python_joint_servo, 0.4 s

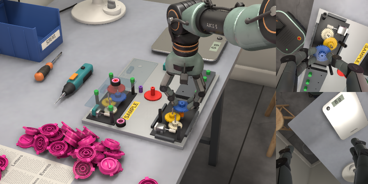R joints 57 -20 19 -11 -77 -70, 622 -18 216, 0 0 -100, 0 100 0, 126, tips 0 -75 146, 12 74 147, -12 74 147. L joints -27 26 102 23 -73 -126, 264 371 68, 1 2 -100, 67 74 2, 22, tips 0 19 146, 12 -20 147, -12 -20 147. Torso joints 889. Base. Camera -415 923 735, 69 -43 -59, -55 -83 -4
right.servo_j([0.992, -0.356, 0.325, -0.197, -1.352, -1.225])
right.gripper.move(0.126)
right.move_thumb(0.000, -0.075, 0.146)
right.move_index(0.012, 0.074, 0.147)
right.move_middle(-0.012, 0.074, 0.147)
left.servo_j([-0.476, 0.461, 1.774, 0.403, -1.266, -2.207])
left.gripper.move(0.022)
left.move_thumb(0.000, 0.019, 0.146)
left.move_index(0.012, -0.020, 0.147)
left.move_middle(-0.012, -0.020, 0.147)
torso.move(0.889)
base.move(0.000, 0.000, 0.000)

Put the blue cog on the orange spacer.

right.servo_j([0.991, -0.356, 0.328, -0.198, -1.353, -1.225])
left.servo_j([-0.453, 0.426, 1.714, 0.373, -1.240, -2.235])
left.gripper.move(0.007)
left.move_thumb(0.000, 0.005, 0.141)
left.move_index(0.012, -0.008, 0.143)
left.move_middle(-0.012, -0.010, 0.143)
